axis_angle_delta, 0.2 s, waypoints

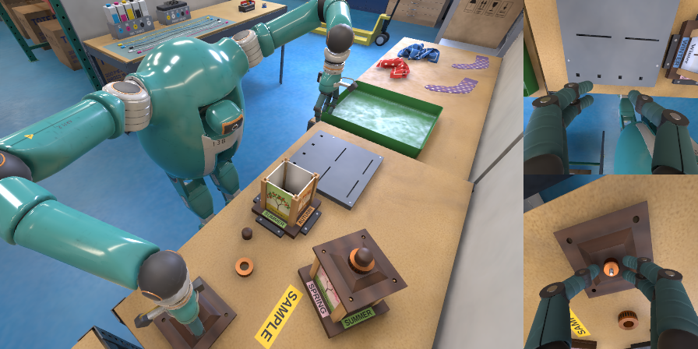R 443 -440 20, 0 0 -100, -96 28 0, 32, tips 0 -25 145, 12 25 146, -12 24 146. L 373 242 176, 0 -1 -100, 1 -100 1, 49, tips 0 34 145, 12 -33 146, -12 -33 147. Base. Camera 658 -465 647, -42 54 -73, 78 62 1

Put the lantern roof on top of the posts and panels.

right position: 0.0 0.0 -0.3; rotation: -0.78 0.00 -0.62 0.3; gripper: 2.2; thumb: 0.0 0.8 -0.2; index: 0.0 -0.6 -0.1; middle: 0.0 -0.7 -0.2
left gripper: 5.0; thumb: 0.0 -0.1 0.0; index: 0.0 0.0 0.0; middle: 0.0 0.0 0.0
